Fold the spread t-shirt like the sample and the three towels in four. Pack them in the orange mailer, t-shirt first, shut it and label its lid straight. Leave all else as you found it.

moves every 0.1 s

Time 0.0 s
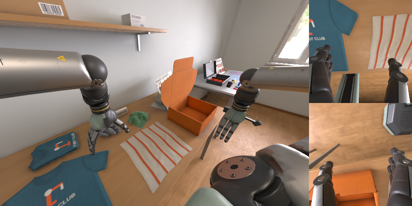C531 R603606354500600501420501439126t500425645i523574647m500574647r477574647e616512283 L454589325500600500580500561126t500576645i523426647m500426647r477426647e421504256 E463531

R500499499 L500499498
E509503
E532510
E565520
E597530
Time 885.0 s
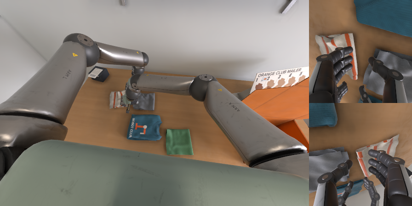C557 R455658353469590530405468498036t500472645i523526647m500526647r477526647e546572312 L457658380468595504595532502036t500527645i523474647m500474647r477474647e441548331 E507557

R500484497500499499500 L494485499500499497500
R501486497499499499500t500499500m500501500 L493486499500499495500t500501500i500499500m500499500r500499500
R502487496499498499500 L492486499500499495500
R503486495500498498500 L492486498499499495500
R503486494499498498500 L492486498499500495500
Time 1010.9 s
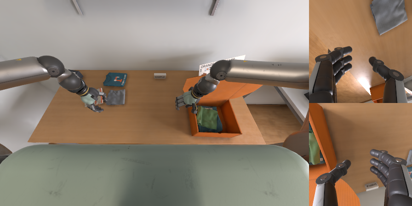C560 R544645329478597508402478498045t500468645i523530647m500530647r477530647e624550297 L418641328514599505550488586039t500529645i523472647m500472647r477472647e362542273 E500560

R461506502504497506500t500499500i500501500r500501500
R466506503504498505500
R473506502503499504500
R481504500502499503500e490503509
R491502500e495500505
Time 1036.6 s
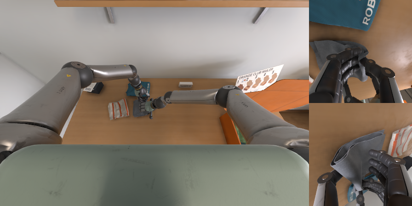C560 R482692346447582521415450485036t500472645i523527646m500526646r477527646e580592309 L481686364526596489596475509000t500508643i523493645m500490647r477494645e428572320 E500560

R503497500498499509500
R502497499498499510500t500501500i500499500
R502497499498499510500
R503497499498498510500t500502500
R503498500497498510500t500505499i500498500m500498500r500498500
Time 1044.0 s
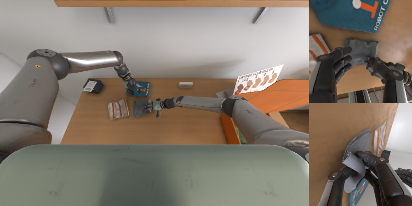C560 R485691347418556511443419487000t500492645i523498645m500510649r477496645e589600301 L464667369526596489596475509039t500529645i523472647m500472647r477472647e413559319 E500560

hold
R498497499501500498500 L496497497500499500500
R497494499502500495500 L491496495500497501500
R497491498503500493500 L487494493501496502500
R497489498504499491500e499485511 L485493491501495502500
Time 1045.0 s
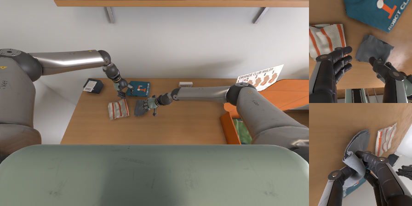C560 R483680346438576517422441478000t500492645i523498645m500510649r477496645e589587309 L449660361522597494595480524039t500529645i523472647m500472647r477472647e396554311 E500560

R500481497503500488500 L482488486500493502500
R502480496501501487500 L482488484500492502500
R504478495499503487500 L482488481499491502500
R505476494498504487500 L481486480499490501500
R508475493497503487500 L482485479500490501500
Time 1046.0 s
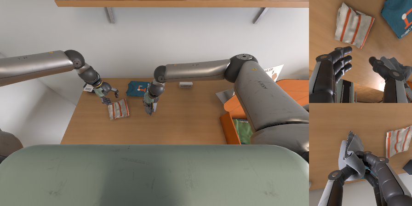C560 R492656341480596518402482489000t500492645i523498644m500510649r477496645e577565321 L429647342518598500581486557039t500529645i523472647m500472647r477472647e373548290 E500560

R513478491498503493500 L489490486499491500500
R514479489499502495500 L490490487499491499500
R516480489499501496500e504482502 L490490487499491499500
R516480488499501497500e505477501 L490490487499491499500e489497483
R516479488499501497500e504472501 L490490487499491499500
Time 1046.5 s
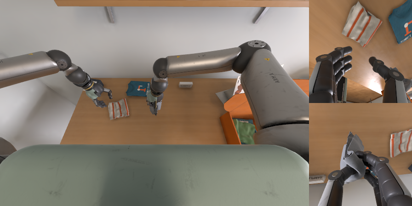C560 R499645335488598517401489492000t500492645i523498644m500510649r477496645e577555322 L423642335519598502569485571039t500529645i523472647m500472647r477472647e366547280 E500560

R517480487499501497500 L491491488499491499500
R519481486498501497500 L492493489499491499500
R520481486498502497500e503459497 L492492490499491499500
R520482486499502497500e501457497 L493492491499491499500
R519483486499501496500e505473496 L494493492500491499500
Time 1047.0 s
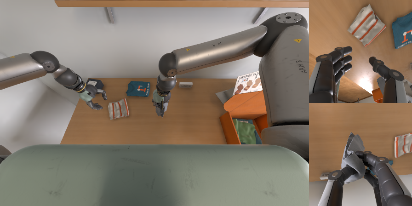C560 R509635328494599515400494495000t500492645i523498644m500510649r477496645e581538321 L418638330521598504555485582039t500529645i523472647m500472647r477472647e362547271 E500560

R517486487e506481495 L496495494500492500500
R514489490499501498500e504481495 L498496495499494500500
R511491493e501485496 L499496497500496500500
R506496496500500499500 L500498498500498500500
hold
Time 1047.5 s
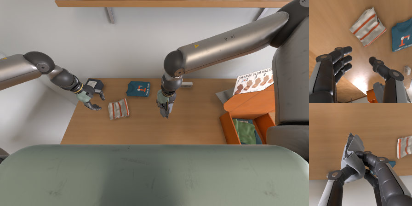C560 R514630324496599514400497495000t500492645i523498644m500510649r477496645e583529319 L417637329521598505548485586039t500529645i523472647m500472647r477472647e360546268 E500560

hold
R501499499
hold
hold
R502499498 L502499498
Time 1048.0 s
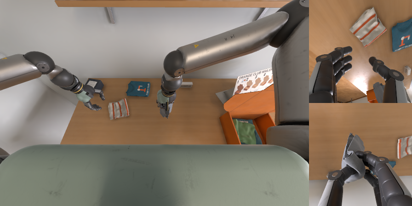C560 R514630324496599514400497495000t500492645i523498644m500510649r477496645e583529319 L417637329521598505548485586039t500529645i523472647m500472647r477472647e360546268 E500560

R503499498
L502499499
hold
hold
hold
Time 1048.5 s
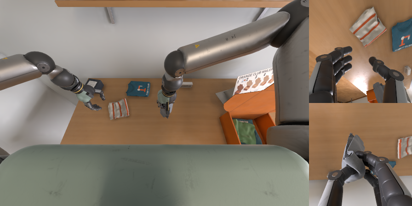C560 R515630324496599514400497495000t500492645i523498644m500510649r477496645e583529319 L417637329521598505548485586039t500529645i523472647m500472647r477472647e360546268 E500560

hold
hold
hold
R501499499498500500500
R501498498496500500500
R502498497495501500500
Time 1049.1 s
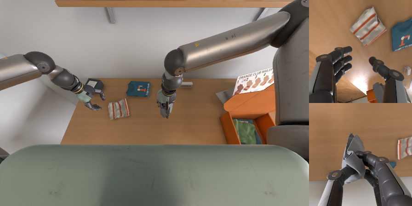C560 R515630324497599511400497496000t500492645i523498644m500510649r477496645e584529319 L417637329521598505548485586039t500529645i523472647m500472647r477472647e360546268 E500560

R503498496494501499500
R503497496493500499500
R502497495492500499500
R502497495491501499500
R502497496491501499500
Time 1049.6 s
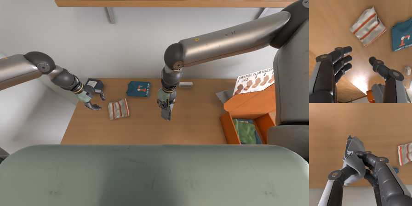C560 R516629322498600497400498497000t500492645i523498644m500510649r477496645e584530319 L417637329521598505548485586039t500529645i523472647m500472647r477472647e360546268 E500560

R502497496491501499500
R503497495491500500500
R503498495492500500500e497497500
R503498496492501499500e494493500
R502497496492501499500e493493500
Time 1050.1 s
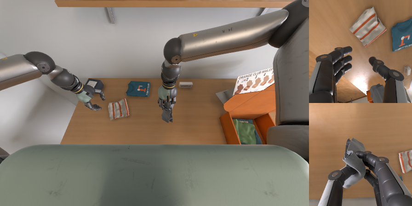C560 R517628320499598481400499498000t500492645i523498644m500510649r477496645e583529319 L417637329521598505548485586039t500529645i523472647m500472647r477472647e360546268 E500560

R502497495491501499500e494496501
R502497496492500499500e495499502
R503498496493500500500e496500501
R503498497495501500500e497502501
R502498498496501500500
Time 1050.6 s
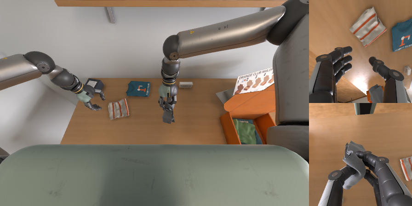C560 R517626318500595468400500500000t500492645i523498644m500510649r477496645e582528319 L417637329521598505548485586039t500529645i523472647m500472647r477472647e360546268 E500560

hold
R501499498
hold
hold
hold
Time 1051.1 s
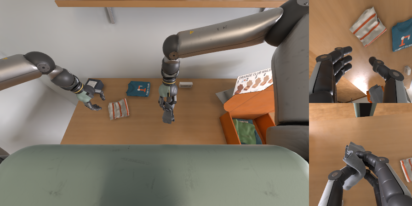C560 R517626318500594466400500500000t500492645i523498644m500510649r477496645e582528319 L417637329521598505548485586039t500529645i523472647m500472647r477472647e360546268 E500560

hold
hold
hold
hold
B497494500
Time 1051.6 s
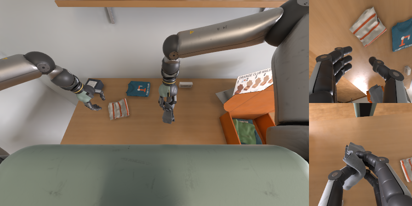C560 R517626318500594466400500500000t500492645i523498644m500510649r477496645e582528319 L417637329521598505548485586039t500529645i523472647m500472647r477472647e360546268 E500560

B493484500
B487473501
B483463501
B479454500
B476447500
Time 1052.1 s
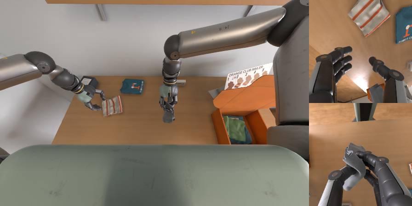C560 R518626317500594466400500500000t500492645i523498644m500510649r477496645e581528320 L418636329521598505548485586039t500529645i523472647m500472647r477472647e358546269 E500560

B473443501
B474443501
B474444501
B475446501
B478452501
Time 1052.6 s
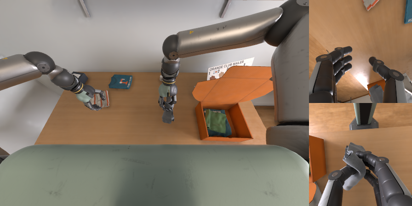C560 R517626318500594466400500500000t500492645i523498644m500510649r477496645e581528320 L417637329521598505548485586039t500529645i523472647m500472647r477472647e360546268 E500560

B481459500
B485469500
B491479500
B496491500
R495500501500499499500
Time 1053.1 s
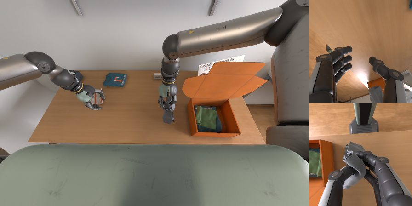C560 R516626318499594466400499500000t500492645i523498644m500510649r477496645e579528321 L416636330520598505548485586039t500529645i523472647m500472647r477472647e358547269 E500560

R496500500
hold
hold
hold
L504497498
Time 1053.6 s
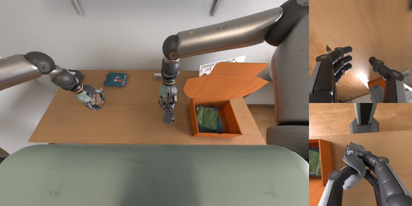C560 R518627318500594466400500499000t500492645i523498644m500510649r477496645e581528320 L417636329521598505548485586039t500529645i523472647m500472647r477472647e360546268 E500560

hold
hold
hold
hold
hold
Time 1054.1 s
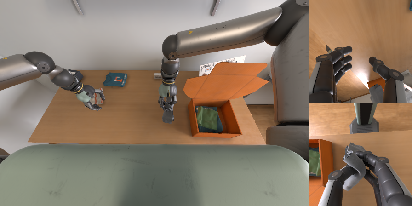C560 R517627318500594466400500499000t500492645i523498644m500510649r477496645e582528319 L417637329521598505548485586039t500529645i523472647m500472647r477472647e361546267 E500560

hold
hold
hold
hold
hold
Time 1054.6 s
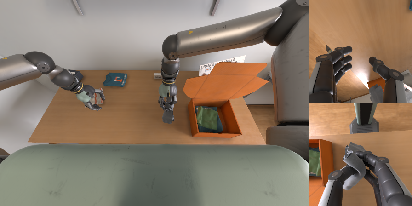C560 R517627318500594466400500499000t500492645i523498644m500510649r477496645e581528320 L417637329521598505548485586039t500529645i523472647m500472647r477472647e360546268 E500560

hold
hold
hold
hold
hold
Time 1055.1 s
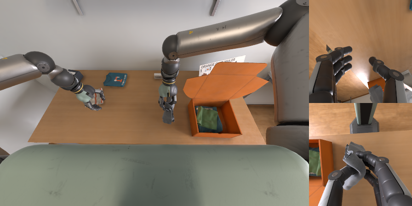C560 R517627318500594466400500499000t500492645i523498644m500510649r477496645e581528320 L417637329521598505548485586039t500529645i523472647m500472647r477472647e360546268 E500560

hold
hold
hold
hold
hold
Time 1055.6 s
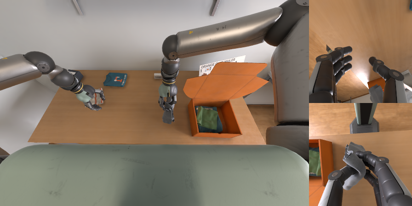C560 R517627318500594466400500499000t500492645i523498644m500510649r477496645e581528320 L417637329521598505548485586039t500529645i523472647m500472647r477472647e360546268 E500560

hold
hold
hold
hold
hold
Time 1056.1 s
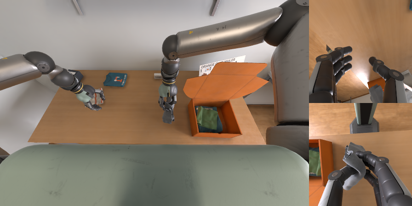C560 R517627318500594466400500499000t500492645i523498644m500510649r477496645e581528320 L417637329521598505548485586039t500529645i523472647m500472647r477472647e360546268 E500560

R508499499
R516498499501500500500
R523498499
R528498499502500500500
R532498500
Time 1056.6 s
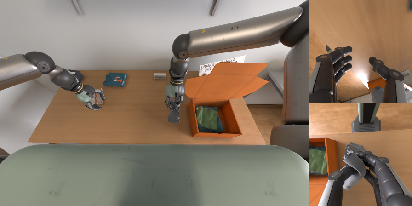C560 R526626318500595468400500499000t500492645i523498644m500510649r477496645e589527317 L417637329521598505548485586039t500529645i523472647m500472647r477472647e360546268 E500560

R535498499502500500500
R536498499e527495486
R536498500502500500500e525495485
R536499500502500500500e526497484
R536499499502501499500e525498484
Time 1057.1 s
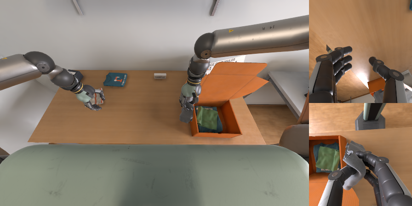C560 R547625318500596471400500500000t500492645i523498644m500510649r477496645e605525308 L417636329521598505548485586039t500529645i523472647m500472647r477472647e360546268 E500560

R535499499502500499500e523499484
R535499499502500500500e523500482
R536499499e523500481 L501499499
R536499499502500500500
R536499499
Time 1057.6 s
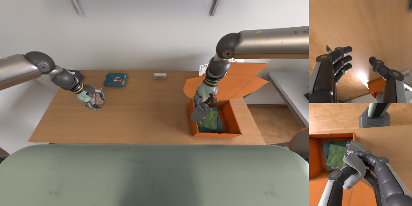C560 R566626318499597474400499500000t500492645i523498644m500510649r477496645e619525297 L417637329521598505548485586039t500529645i523472647m500472647r477472647e360546268 E500560

R537500499501500499500
R538500499501500499500
R539500499501500499500
R538500499502500500500e517503478
R537501498e515503479
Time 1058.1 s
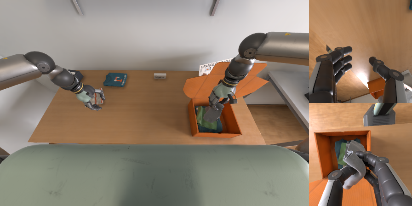C560 R585626318500597476400500500000t500492645i523498644m500510649r477496645e630528285 L417637329521598505548485586039t500529645i523472647m500472647r477472647e360546268 E500560

R536501498e513505482
R535502499501500499500e511505484
R534502500502500499500e510505484
R532503499e509505485
R529503499
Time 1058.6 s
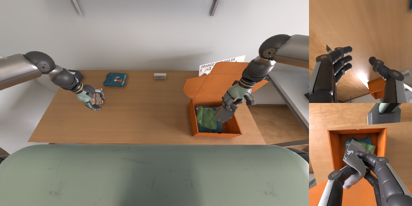C560 R605627318500598478400500500000t500492645i523498644m500510649r477496645e636531275 L417636329521598505548485586039t500529645i523472647m500472647r477472647e360546268 E500560

R526505500501500500500
R524511500
R523518500
R522525501
R520529501
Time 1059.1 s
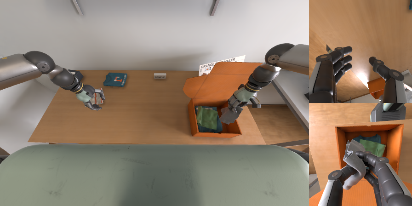C560 R618637319499598479400499500000t500492645i523498644m500510649r477496645e638535272 L417636329521598505548485586039t500529645i523472647m500472647r477472647e360546268 E500560

R517530500
R514529500
R510523500
R507516500e500511503
R503508500
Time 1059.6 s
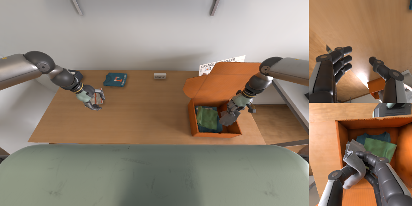C560 R624649320500598479400500500000t500492645i523498644m500510649r477496645e638541274 L417636329521598505548485586039t500529645i523472647m500472647r477472647e360546268 E500560

hold
hold
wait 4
R499499499
hold
hold
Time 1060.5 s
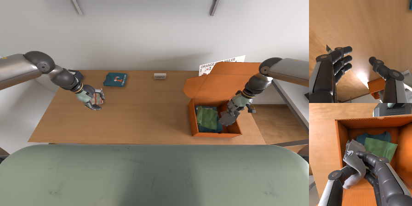C560 R625650320500598479400500500000t500492645i523498644m500510649r477496645e638542274 L417636329521598505548485586039t500529645i523472647m500472647r477472647e360546268 E500560

hold
hold
hold
R500503499
R501507499
R501510498
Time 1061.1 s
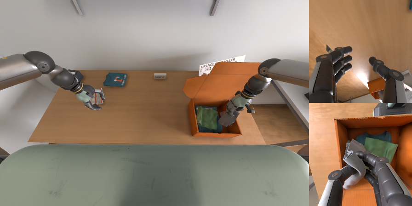C560 R625652320500598479400500500000t500492645i523498644m500510649r477496645e638542274 L417636329521598505548485586039t500529645i523472647m500472647r477472647e360546268 E500560

R501512499e500510503
R501514499
R501515498
R501515499
R499515499e498511504 Le501500503
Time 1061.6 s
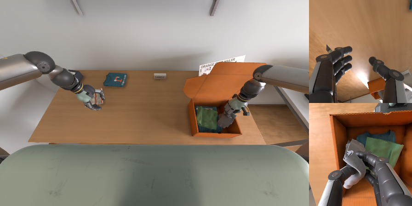C560 R625659320500598479400500500000t500492645i523498644m500510649r477496645e637547276 L417636329521598505548485586039t500529645i523472647m500472647r477472647e360546268 E500560

R496514499502500500500
R493513498503500500500
R490512499503500500500
R488512498503500500500e500512498
R488511498504500500500e501510497
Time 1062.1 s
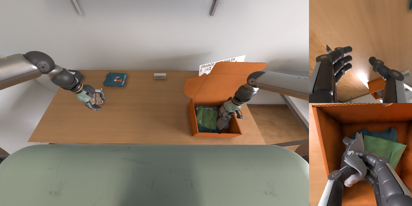C560 R621668320500599483400500500000t500492645i523498644m500510649r477496645e637552276 L417636329521598505548485586039t500529645i523472647m500472647r477472647e360546268 E500560

R488511497504500500500e501507497
R487510499505500501500e500505501
R487510498504500501500
R487509499505500502500
R487511498505500503500
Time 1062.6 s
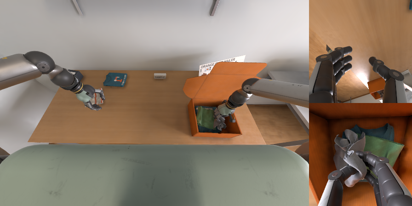C560 R615674320499600491400499500000t500492645i523498644m500510649r477496645e638555274 L417636329521598505548485586039t500529645i523472647m500472647r477472647e360546268 E500560

R488511498505500503500
R489510498505500503500
R489509498504500504500
R490508499503500504500
R492507499503500503500
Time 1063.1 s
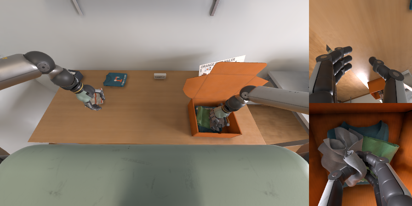C560 R609680319493600498400493500000t500492645i523498644m500510649r477496645e639557272 L417636329521598505548485586039t500529645i523472647m500472647r477472647e360546268 E500560

R495505499
R498502498
hold
hold
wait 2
R498499500500500501500
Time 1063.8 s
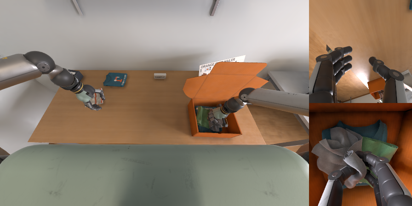C560 R607681319491600500400491500000t500493645i523498644m500510649r477496645e639558272 L417636329521598505548485586039t500529645i523472647m500472647r477472647e360546268 E500560

R496498501
R494498502500500501500
R492497502501500502500
R491497502500500502500
R490497502500500502500
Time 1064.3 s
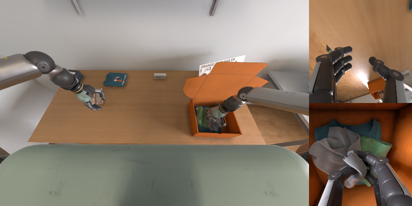C560 R604680321489599500401489500000t500493645i523498644m500510649r477496645e638558273 L417636329521598505548485586039t500529645i523472647m500472647r477472647e360546268 E500560

R490497503500500503500
R490498503500500503500
R491498503500500503500
R492498502
R494498501500500502500
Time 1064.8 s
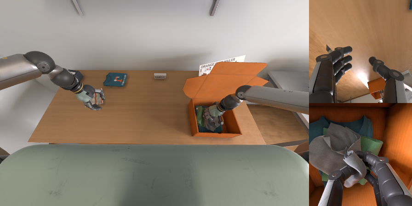C560 R599679323484599500401484500000t500493645i523498644m500510649r477496645e637558275 L417636329521598505548485586039t500529645i523472647m500472647r477472647e360546268 E500560

R495498500
hold
hold
hold
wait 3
R500499499500500501500
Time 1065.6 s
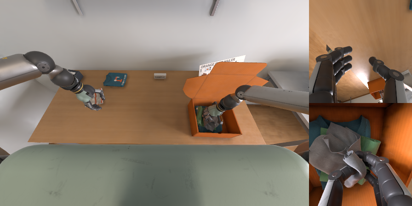C560 R597679323483598500402483500000t500493645i523498644m500510649r477496645e637559275 L417636329521598505548485586039t500529645i523472647m500472647r477472647e360546268 E500560

R499499499500500502500
R499500499501501502500t500508496i500503500m500491496r500503500
R498500499501501503500t500504498i500505501m500493497r500506501
R498499499500500504500t500497500i500511502m500498498r500513502
R498499499500500504500t500499500i500506502m500495498r500509502
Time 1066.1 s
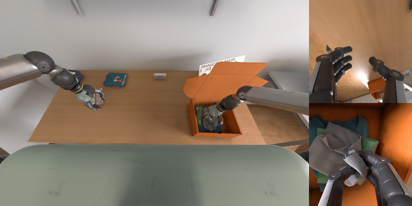C560 R597679323478598500402478500001t500492645i523502645m500510649r477501645e638559274 L417636329521598505548485586039t500529645i523472647m500472647r477472647e360546268 E500560

R497500499500500504500t500496500i500507502m500498498r500511502
R497500499500500504500t500499500i500503501m500497498r500504501
R496499499500500504500t500495499i500505500m500501497r500505500
R496498499500500504500t500498499i500502500m500500498r500501500
R495498499500500504500t500495500i500504500m500504499r500504500
